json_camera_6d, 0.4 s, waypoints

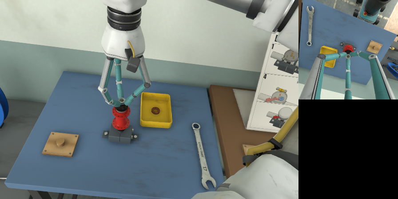R -68 1 539, -11 69 71, -97 -24 8, 13, tips 0 -12 199, 11 6 199, -12 6 199. Camera 554, 11 -69 -71
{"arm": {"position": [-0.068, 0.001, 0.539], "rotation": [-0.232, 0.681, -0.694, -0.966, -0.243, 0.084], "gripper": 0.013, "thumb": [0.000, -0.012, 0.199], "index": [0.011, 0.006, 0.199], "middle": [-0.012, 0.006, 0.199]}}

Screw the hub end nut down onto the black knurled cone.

{"arm": {"position": [-0.069, 0.000, 0.540], "rotation": [0.242, 0.719, -0.652, -0.964, 0.103, -0.244], "gripper": 0.018, "thumb": [0.000, -0.016, 0.199], "index": [0.014, 0.007, 0.200], "middle": [-0.015, 0.008, 0.199]}}
